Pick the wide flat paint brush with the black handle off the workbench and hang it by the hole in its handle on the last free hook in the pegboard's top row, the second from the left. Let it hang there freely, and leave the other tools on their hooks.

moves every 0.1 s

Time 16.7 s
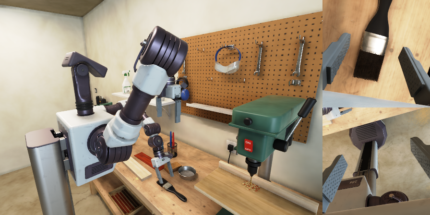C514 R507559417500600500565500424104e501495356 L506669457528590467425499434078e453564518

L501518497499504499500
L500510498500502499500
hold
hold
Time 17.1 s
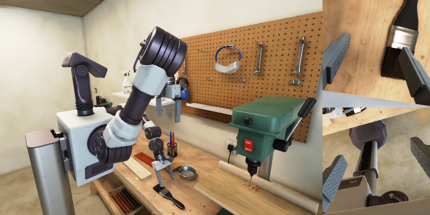C514 R507559417500600500565500424104e501495356 L506673457528590466423500436078e453570518

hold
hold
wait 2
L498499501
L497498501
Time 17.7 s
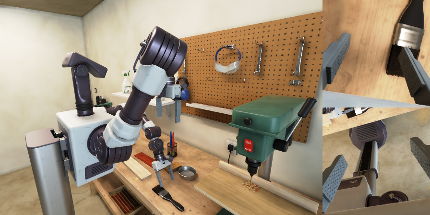C514 R507559417500600500565500424104e501495356 L506673457528590466423500436078e453570518

hold
hold
hold
L497500494
L495500488
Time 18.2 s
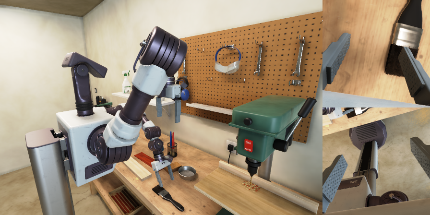C514 R507559417500600500565500424104e501495356 L505672456528590466423500436078e453570518

L492499481
L490499477
L489500475
L490500475
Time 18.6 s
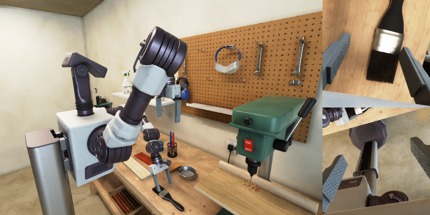C514 R507559417500600500565500424104e501495356 L502673447528590466423500436078e456571515

L492499480
L494499487e506500493
L496499494e503499497
Le501500499
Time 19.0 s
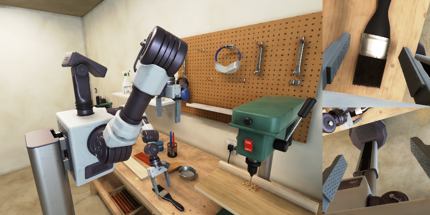C514 R507559417500600500565500424104e501495356 L500672442528590466423500436078e458572512

hold
hold
hold
L499503500500499500500
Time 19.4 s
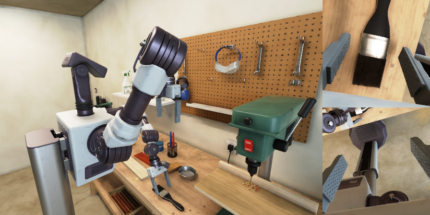C514 R507559417500600500565500424104e501495356 L500672442528590466423500436078e458572512

L500508499500498500490
L501512498
L501512498500499500483
L501511498
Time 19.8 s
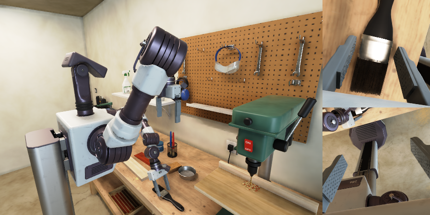C514 R507559417500600500565500424104e501495356 L501677441528590467424500434059e459576511

L500508498
L500506498
L500503499
hold
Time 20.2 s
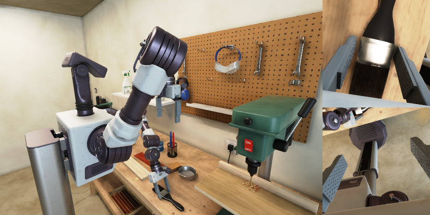C514 R507559417500600500565500424104e501495356 L502680441528590467424500434059e459579510

hold
L498499500500500499460
L498499500500500499460
L498499500500500500460
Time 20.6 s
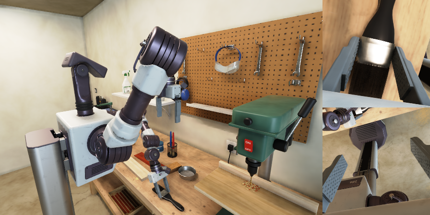C514 R507559417500600500565500424104e501495356 L501680441529590467425500434051e459579510

L499499500500500500460
L499499500500500500490
L499500500500500500490
L498499500500500500490e501497499
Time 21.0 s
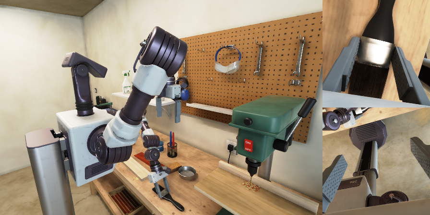C514 R507559417500600500565500424104e501495356 L502680441529590467425500434050e459579510

hold
hold
L499500500
hold
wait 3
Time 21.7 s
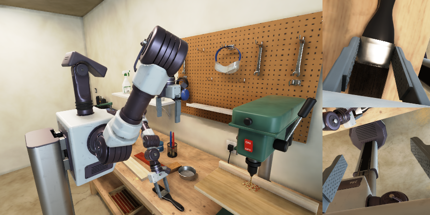C514 R507559417500600500565500424104e501495356 L501680441529590467424500434050e459578510

R498497500 L499497500
R498491500e500492502 L499491500e500491500
R498482500e500483502 L499482500e500482500
R498474500e499476503 L498474500e500475501
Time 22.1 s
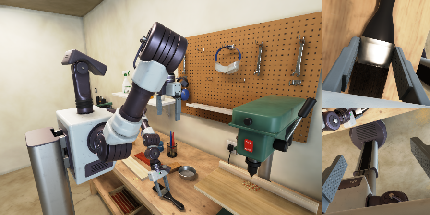C514 R507556417500600500565500424104e500491356 L502676441529590467425500434050e459574510

R497473500e498475503 L498472500e499475501
R497473500e498475503 L498472500e499475501
R498475500e501477503 L499475500e500477501
R498479500e504479502 L499479500e500480500
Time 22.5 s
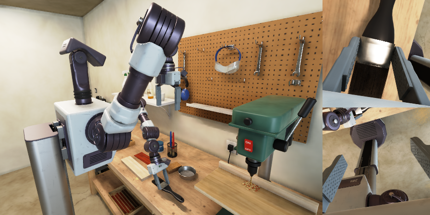C514 R506545417500600500565500424104e499481356 L501665441529590467425500434050e459564510

R498487500e507484501 L499487500e500486499
hold
hold
hold
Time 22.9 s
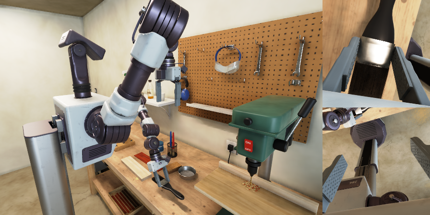C514 R507542417500600500565500424104e501477356 L501663441529590467424500434050e460561510

hold
hold
L499487500499498499500
R498499500 L500474500498495498500
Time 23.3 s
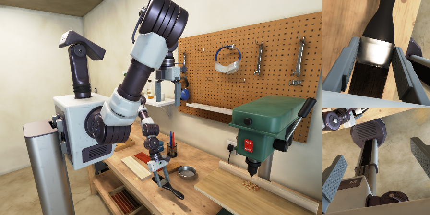C514 R507542417500600500565500424104e501477356 L502661441529590467425500434050e459560510

L502458503498491496500
L503448506498488495500e492465510
L505442511498486495500e489456510
L506443515498486495500e487456509
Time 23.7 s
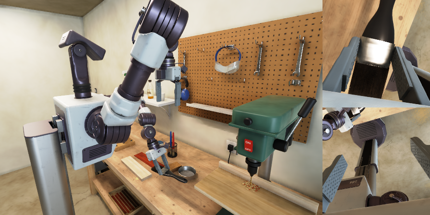C514 R507542417500600500565500424104e501477356 L503642443540587470436502423050e456546514

L508445520499487494500e483458510
L510446524499487494500e481458508
L511449528500488494500
L511450532500488494500
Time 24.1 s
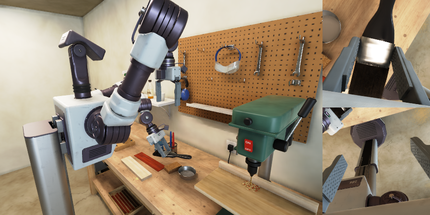C514 R507542417500600500565500424104e501477356 L508620452551583477452505413050e449529518

L511450533501488494500
L511450534501487494500e475465504
L512450534501487494500e476467501
L511451533501487494500e476471501
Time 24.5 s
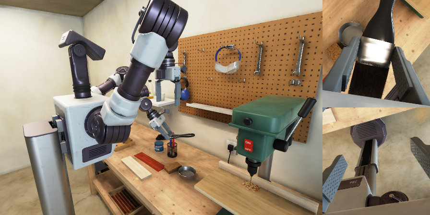C514 R506542417500600500565500424104e501477356 L513600466561578487468509406050e438515520

L511451533501488493500e476474499
L511451533501488493500
L511451534501488494500
L511450535501487494500
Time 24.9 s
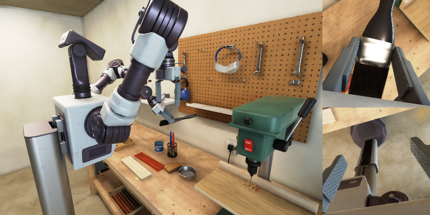C514 R507542417500600500565500424104e501477356 L519580480569572499486512402050e428504520

L510451534501487494500
L510451533501487494500e485481492
L510450533501488494500e487481491
L510451533501488494500e490484491
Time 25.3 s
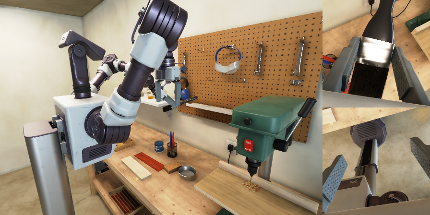C514 R506542417500600500565500424104e501477356 L524561494573567512505513401050e422496517

L510451534501487494500e493486491
L510451534502487493500e496487489
L509450534502488493500e498488488
L508451534501488494500e500489487
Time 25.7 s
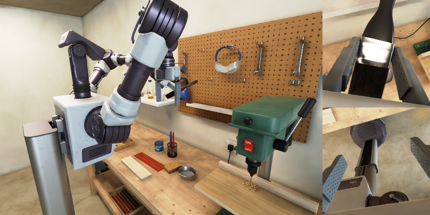C514 R507542417500600500565500424104e501477356 L528541508575560526523514404050e419491513

L508450534501487494500e504489486
L508450533501487494500e508489484
L508454531501488494500e510491484
L507459527502490494500
